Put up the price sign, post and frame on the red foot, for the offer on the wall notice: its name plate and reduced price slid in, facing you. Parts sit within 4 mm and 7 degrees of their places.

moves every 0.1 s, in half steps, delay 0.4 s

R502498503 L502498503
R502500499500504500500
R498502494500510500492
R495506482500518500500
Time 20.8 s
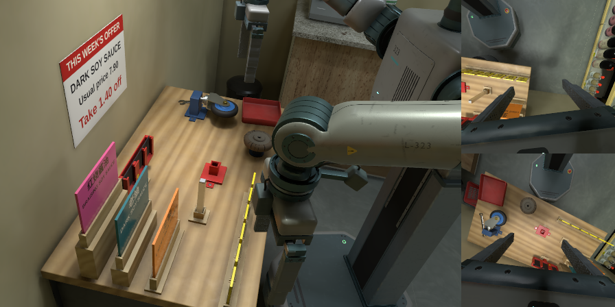C538 R522615485500600500512500401128e534552569 L531634347500600500512500401128e611543327

R491508470500528500494 L503496501
R487512461500538500500
R484514456498546501493
R484514453498548501500
R483514451498548501493e490492447
R483514451500548500500
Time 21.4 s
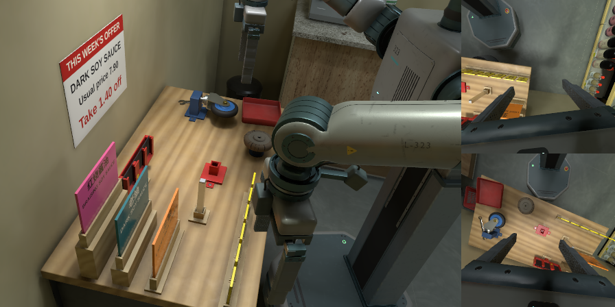C538 R521616482500600500504500400114e534552566 L531634347500600500512500401128e611543327

R483514451500550500494
R483514451500550500500
R483514451498548501493
R483516451499548503500
R483516451499548503494 L502498503
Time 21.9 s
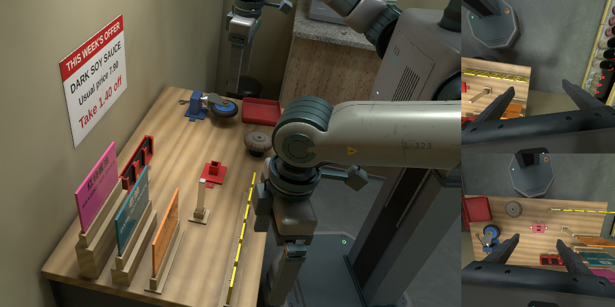C538 R517620472500600500470500405100e531550556 L531634347500600500512500401128e611543327

R483514451498550501500
R483514451498548501493
R482514452498548501500e497500443
R483514451500548500495e500498441
R483514454500550500500
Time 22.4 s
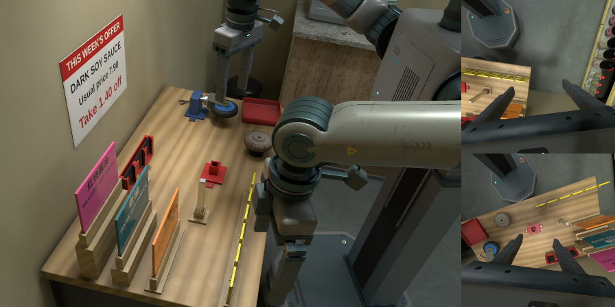C538 R513623461500600500438500421081e530550545 L531634347500600500512500401128e611543327

R485516458500550500495
R487516461498548501500
R488518463499548503496
R489518467499548503500
R490518469499550503497
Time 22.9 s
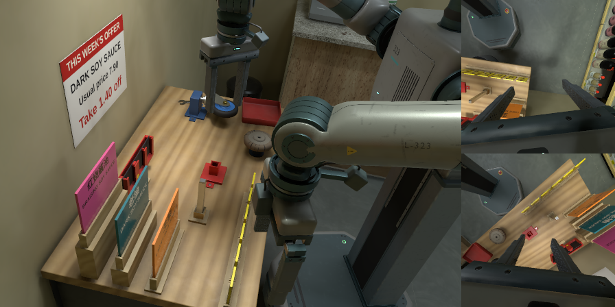C538 R509626451501600501414501448069e529549533 L531634347500600500512500401128e611543327

R492518472498550501500
R493518474498548501494
R492526472500546500500
R487538465500542500493
R486562459500532500500
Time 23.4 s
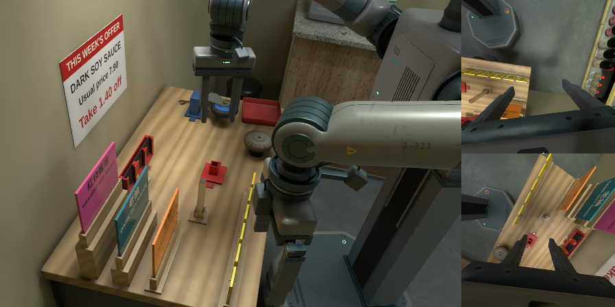C538 R506631443500600501402500482057e529550524 L531634347500600500512500401128e611543327

R484592453e491560437
R486614459
R489622471498502501500
R496606486
R501580497
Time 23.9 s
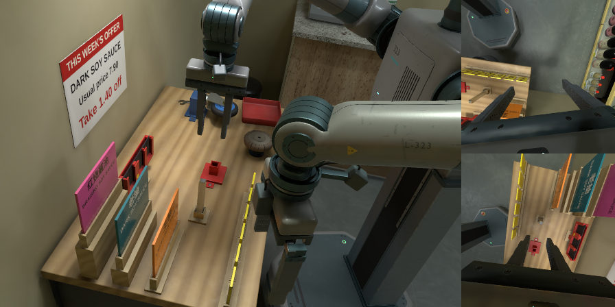C538 R503637435500600500401500514044e529554515 L531634347500600500512500401128e611543327

R501546502
R502520503
hold
hold
hold
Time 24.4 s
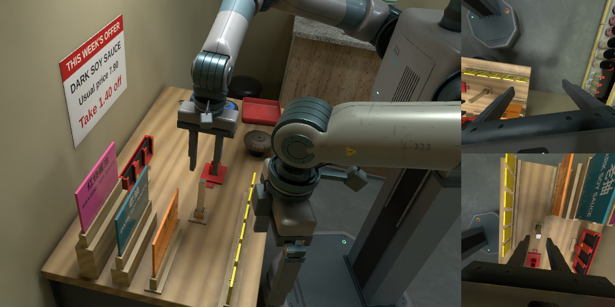C538 R501660429501600500402501517044e527568507 L531634347500600500512500401128e611542327

hold
hold
hold
R505496504
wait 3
R502514503
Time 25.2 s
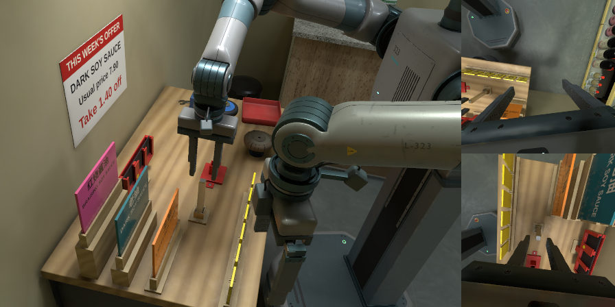C538 R501663429500600500402500517044e526569507 L531634347500600500512500401128e611542327

R501532502
R500556500
R500570500501498502500
R500564500
R501550502
R501526502
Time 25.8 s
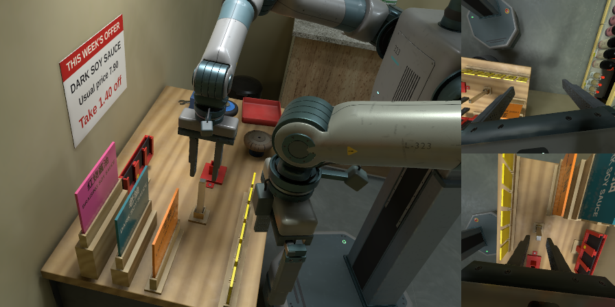C538 R501665430500600500402500517044e526570507 L531634347500600500512500401128e611542327

hold
hold
R502498503498500501460
R501498502500500500460
R501498502500500500460
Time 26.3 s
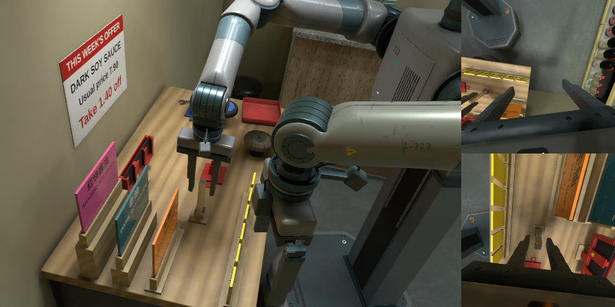C538 R501677429500600501401500517044e525578505 L531634347500600500512500401128e611542327

R501498502500500500485
R502496503
R502484503
R502468503
R501438502e506466498
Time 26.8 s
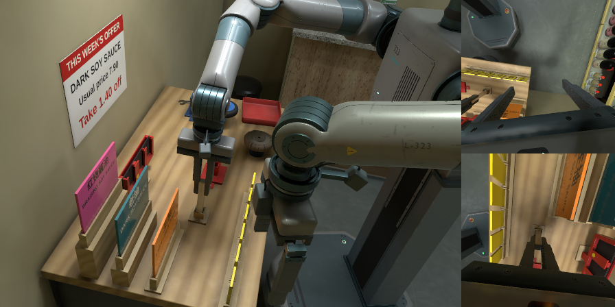C538 R501678429500600501401500517015e525578505 L531634347500600500512500401128e611542327

R503414505e509448506
R506396520
R511394543
R515418576
R519450604
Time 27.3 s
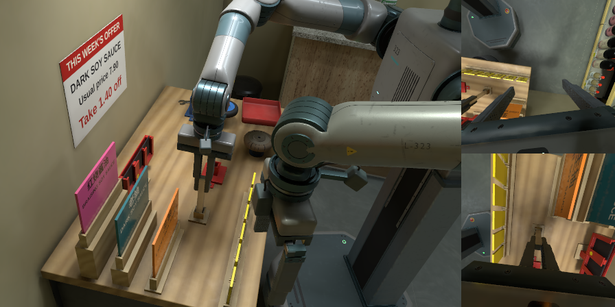C538 R501674429499600500401499517015e525575506 L531634347500600500512500401128e611542327

R523478623
R523492630
R525496629e504476614
R524500627e507480612
R522512616e508490599
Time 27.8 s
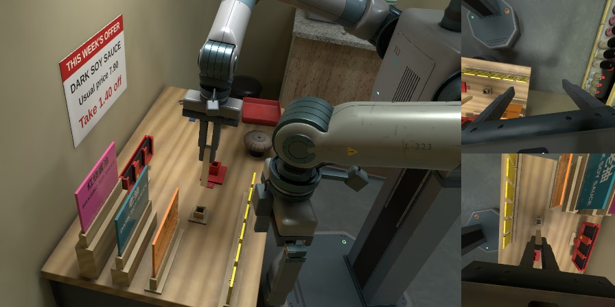C538 R503655439499600500401499516015e526561518 L531634347500600500512500401128e611542327

R520526599
R514536567
R508534535
R504524514
hold
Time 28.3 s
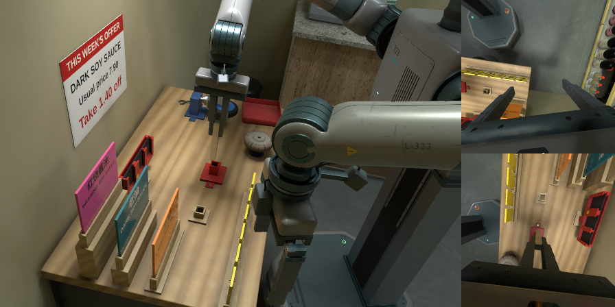C538 R507655465499600500401499517015e527556543 L531634347500600500512500401128e611543326

hold
hold
R501500502
R501504502
R501508502
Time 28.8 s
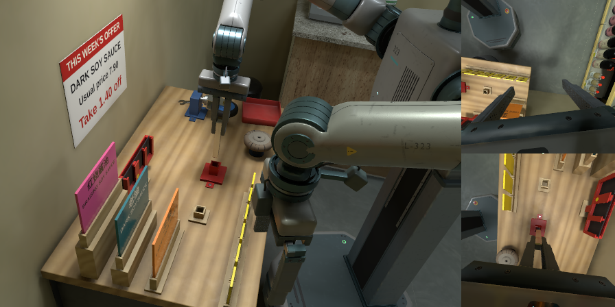C538 R508661474500600501401500517015e527558549 L531634347500600500512500401128e611543326

R501512502
R503512501
R503512501
R501512502
R502514503
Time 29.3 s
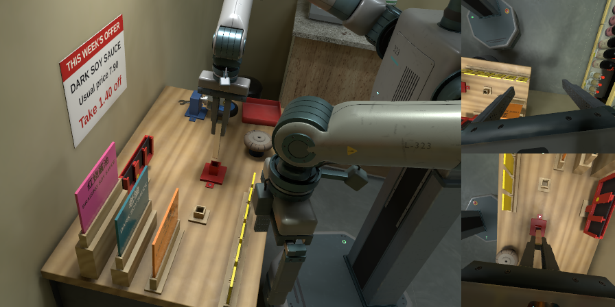C538 R508662474500600500401500517015e527559549 L531634347500600500512500401128e611543327

R502514503
R502514503497502499500
R501512502
R501512502
R501512502500500500500
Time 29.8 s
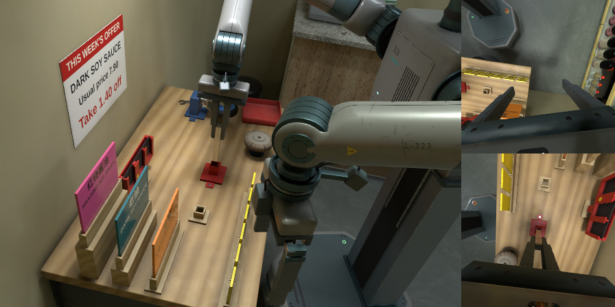C538 R508665474500600500401500517015e526560548 L531634347500600500512500401128e611543327

R503514501
R503514501
R501512502
R502512503
R501512502
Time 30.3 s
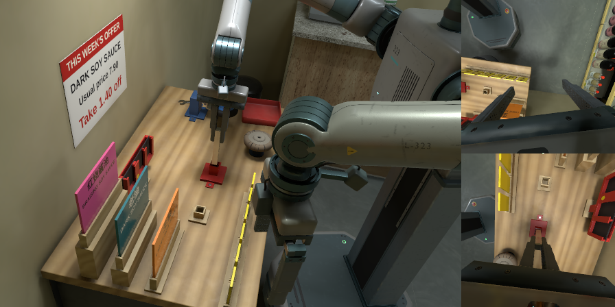C538 R508668474500600499402500517015e525563549 L531634347500600500512500401128e611543327

R501514502
R501512502
R503512501
R504512502
R504514502
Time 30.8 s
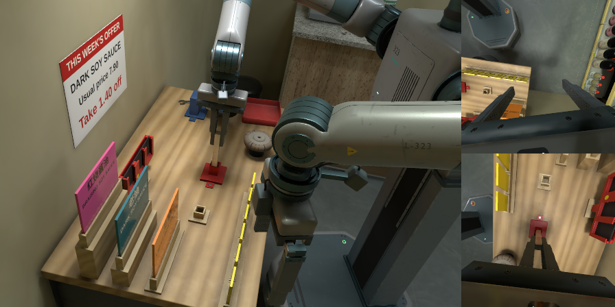C538 R508671474500600500401500517015e525565548 L531634347500600500512500401128e611543327

R501514502
R501514502e497508492
R501512502
R501510502
hold
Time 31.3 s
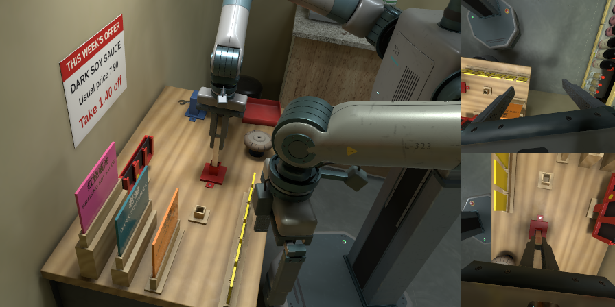C538 R509674474500600500401500517015e524567547 L531634347500600500512500401128e611543327

hold
hold
hold
R503500501500500500528
hold
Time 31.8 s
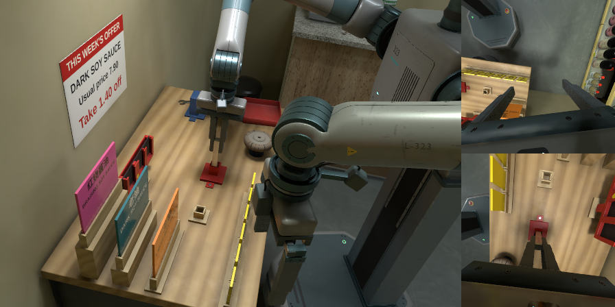C538 R508677474500600500402500517015e524567546 L531634347500600500512500401128e611543327

hold
R502498503
R502496503
R502484503
R501466502
R501432502
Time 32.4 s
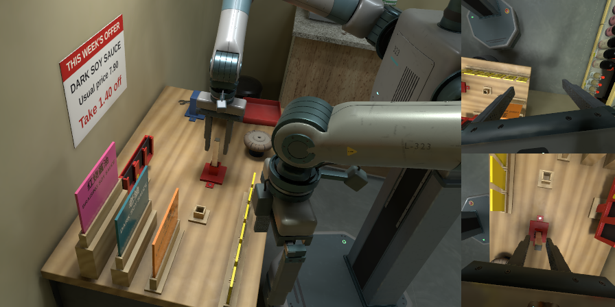C538 R508677473500600500402500517043e524568546 L531634347500600500512500401128e611543327

R496404500498500501500
R469400496497500502500
R433414488494500502503
R398450482493500500500e495510484
R375478475491500501504e485534469
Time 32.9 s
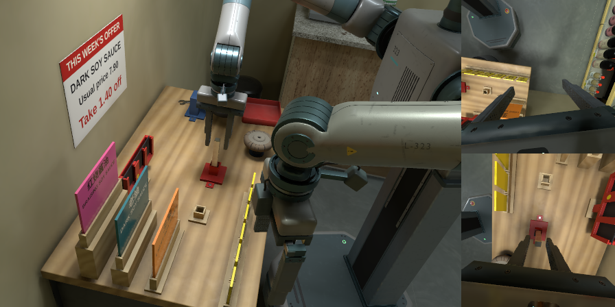C538 R508671473500600500402500517043e524565547 L531634347500600500512500401128e611543327

R364500473489500502500e479552456
R361506472489500502500e478562447
R360508473488500503500
R364510473489500505504
R375526475489500505500
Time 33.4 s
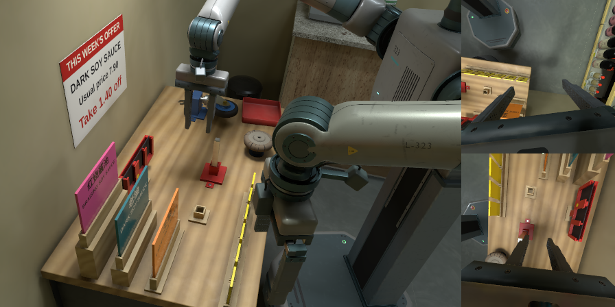C538 R491658470500600495401501517048e526562548 L531634347500600500512500401128e611543327

R394542479
R429552486495500503500
R462550493
R487534499
R499518503
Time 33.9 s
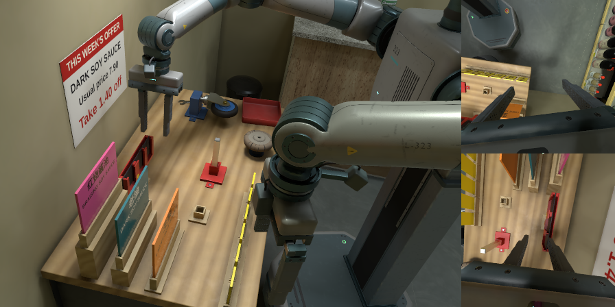C538 R463661464499599488401501517052e521575535 L531634347500600500512500401128e611543326

hold
hold
hold
hold
hold
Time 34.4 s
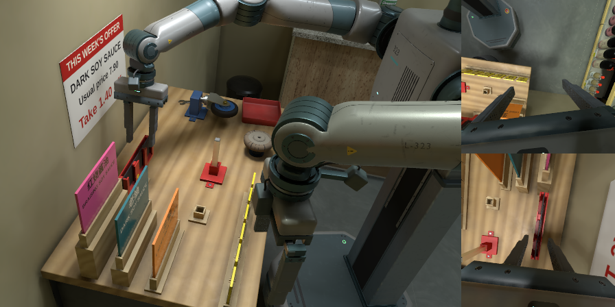C538 R456669462498599486401501517052e521585527 L531634347500600500512500401128e611543326

R504512502
R504530502
R504552502
R503564501499500503500
R503558501
R504546502
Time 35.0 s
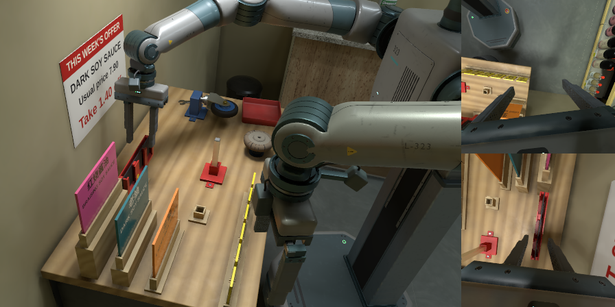C538 R456669462498599486401500517052e520585527 L531634347500600500512500401128e611543326

R502526503
hold
hold
R504498502500500500460
R504498502500500500460
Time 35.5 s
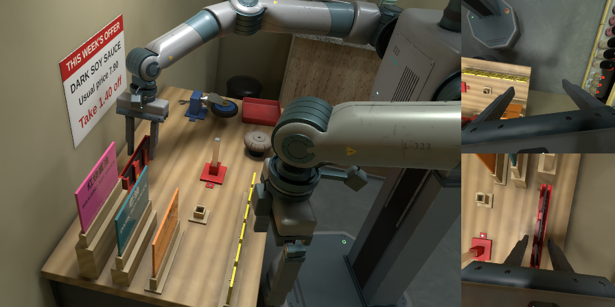C538 R456681462497599486401500517052e520592526 L531634347500600500512500401128e611543326

R504496502500500500460
R502496503500500500476
R504494502
R504484502
R504466502
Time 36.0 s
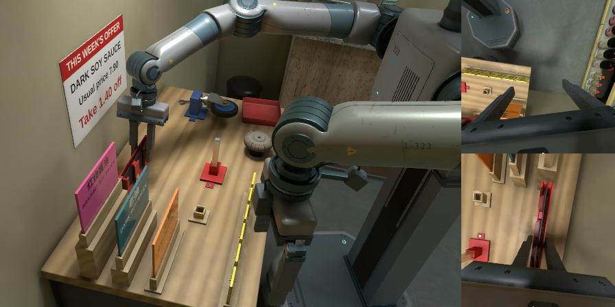C538 R456683462497599486401499517024e520593526 L531634347500600500512500401128e611543326

R502436503
R502408503
R505384504e504432502
R515374505
R532374513
R554384522
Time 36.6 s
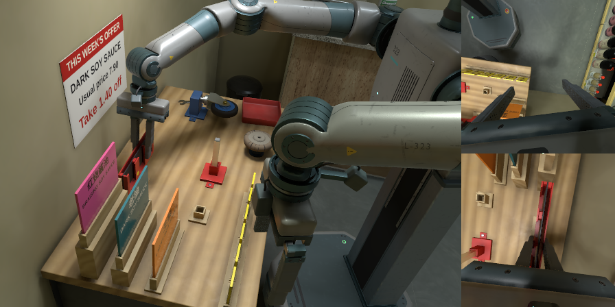C538 R456678462497599486401499517024e520591527 L531634347500600500512500401128e611543326

R580406532
R600426538
R615448543
R623460545
R626468545e531448587
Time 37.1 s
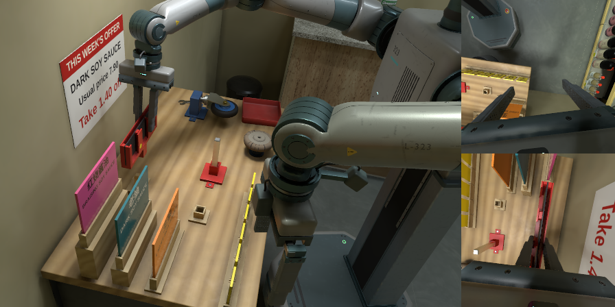C538 R460654463496599486401499517024e522574533 L531634347500600500512500401128e611543326

R627472547e534450580
R627472547e536452575
R624476547e535460570
R612492542e529474560
R596514536e519490545
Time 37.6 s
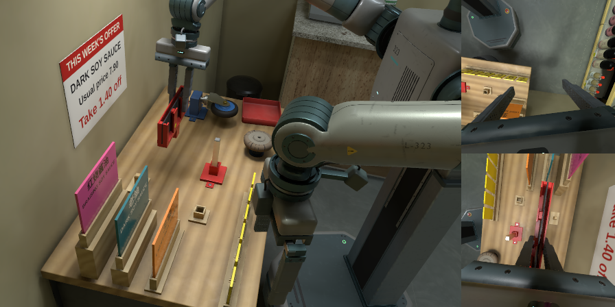C538 R482643472496599486401498517024e527559554 L531634347500600500512500401128e611543326

R563530524e507506526
R532534513
R512526504
hold
hold
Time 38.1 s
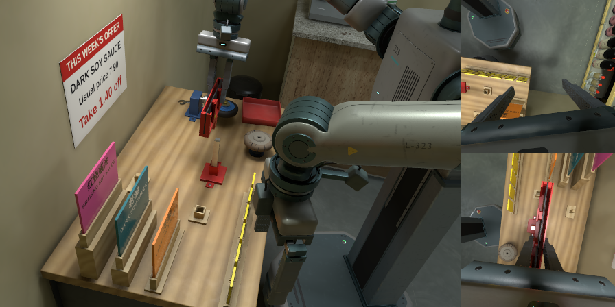C538 R506640480496599486401499517024e535550568 L532634347500600500512500401128e611543326

hold
hold
hold
R501500502
R501506502
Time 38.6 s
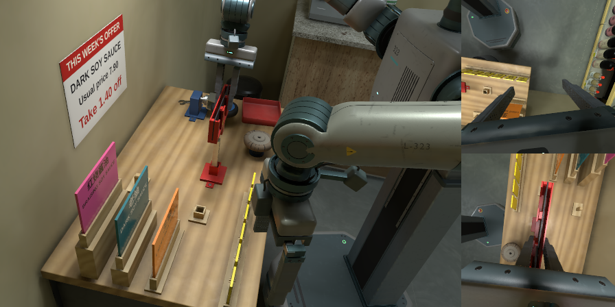C538 R510645482497599486401499517024e534552569 L531634347500600500512500401128e611543327

R501510502
R502512503
R502512503
R501512502
R501512502
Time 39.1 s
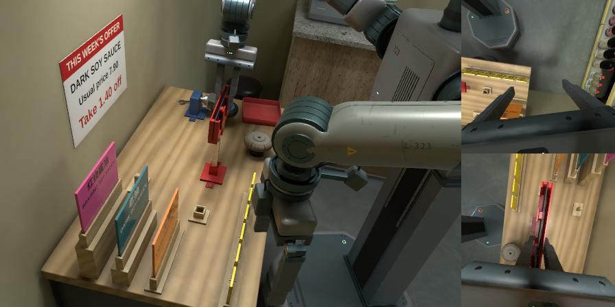C538 R510645482497599486401499517024e534552569 L531634347500600500512500401128e611543326

R501512502
R501512502
R501512502
R501512502
R502512503
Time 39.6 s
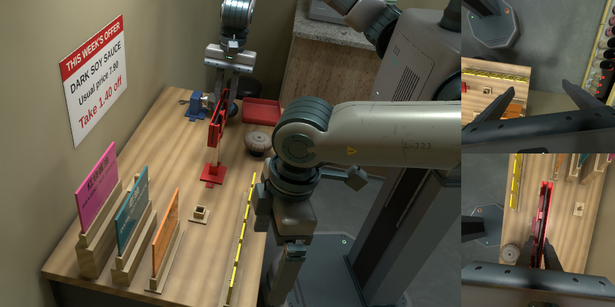C538 R510648482497599486401499517024e533554569 L531634347500600500512500401128e611543326

R504512502
R504512502
R501512502
R501512502
R501512502
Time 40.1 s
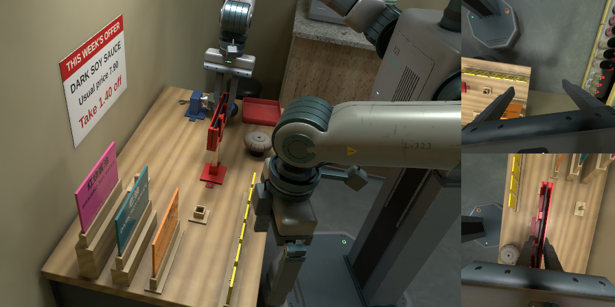C538 R510651482497599486401500517024e533555569 L531634347500600500512500401128e611543326

R503512501
R504514502
R504514502
R502514503
R502512503
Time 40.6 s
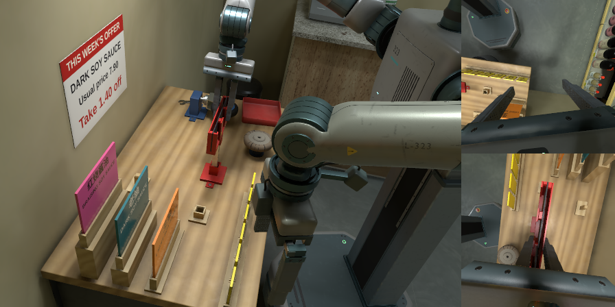C538 R510654482497599486401499517024e532557568 L531634347500600500512500401128e611543326

R502512503e496506493
R501512502e496504493
hold
hold
R502502503500502500500
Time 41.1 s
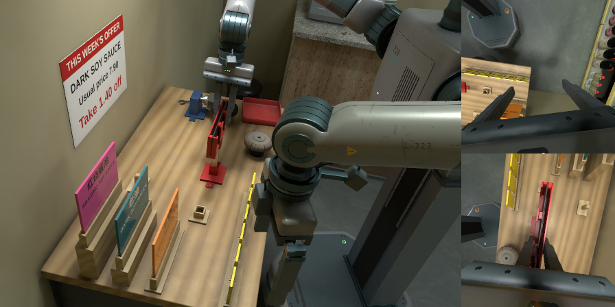C538 R510658482497599486401499517024e531559568 L531634347500600500512500401128e611543326

hold
hold
hold
R501498502500500500500
hold
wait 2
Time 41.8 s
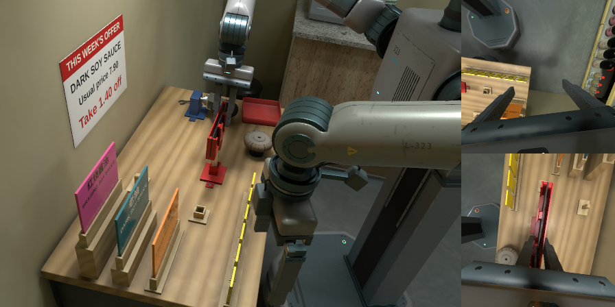C538 R510659482497599486402500518024e531559568 L531634347500600500512500401128e611543326

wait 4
R502498503500500500527
hold
hold
hold
R501496502
R501486502
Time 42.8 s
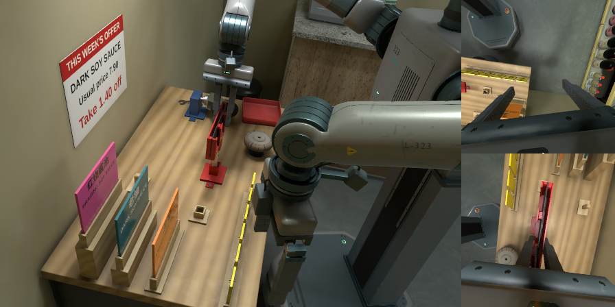C538 R510659482497599486402500518035e531559568 L531634347500600500512500401128e611543326

R503468501
R503436501
R504412495500500500497
R511416465498500501500
R519438429496500500497e497466443
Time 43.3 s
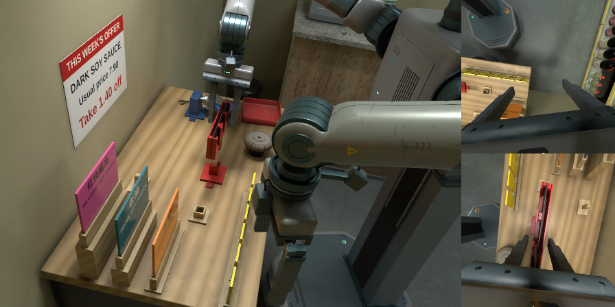C538 R510658482497599486402500518051e531559568 L531634347500600500512500401128e611543326

R525480394
R527510379494500502500
R529530370494500502500
R529536370491500501495e474522384
R530536372
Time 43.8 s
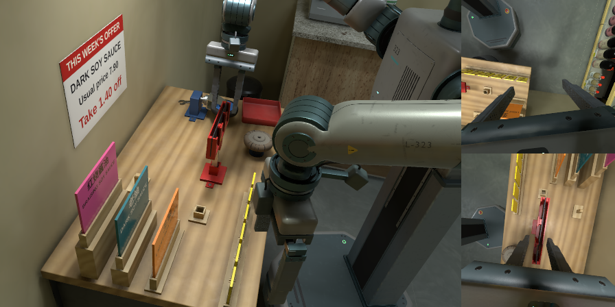C538 R511644477497599485402500518046e533552566 L532634347500600500512500401128e611543326

R530538372491498501497
R530536372492498503500
R531538369492500503500
R529536370492500503500e499534380
R529536370491500501495e505538381
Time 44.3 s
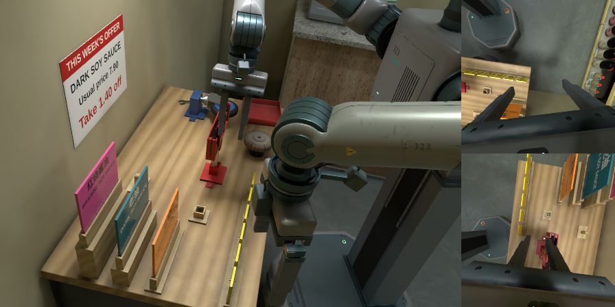C538 R516649450497598482402500518041e528553542 L531634347500600500512500401128e611543327

R530536372491500501500
R530540376491500501500
R526552391492500503500
R519564414
R513566449
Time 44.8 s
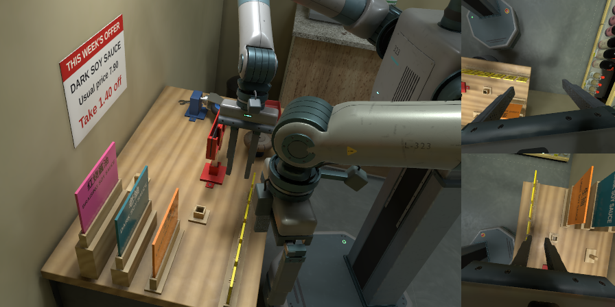C538 R522657422496597477401500517033e527559517 L531634347500600500512500401128e611542327

R507554477
R502532496
hold
hold
hold
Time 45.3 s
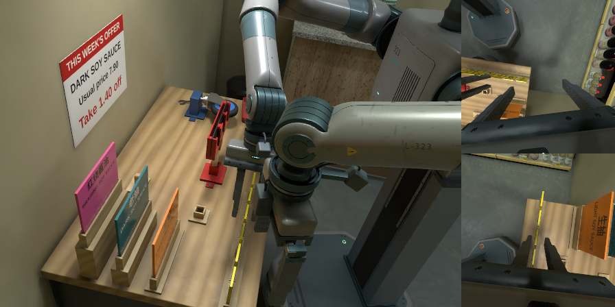C538 R527669400496596474401500517033e529570497 L531634347500600500512500401128e611542327

hold
R501510502
R502522503
R504538502
R504544502498500501500
